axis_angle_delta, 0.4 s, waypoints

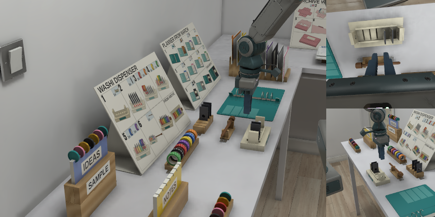R 407 -118 897, 0 0 -100, 18 98 0, 13. Camera 428 1382 1515, 16 -91 -38, -98 -17 -1

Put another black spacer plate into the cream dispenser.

position: 13.9 -7.7 -0.2; rotation: -0.25 -0.49 -0.83 0.5
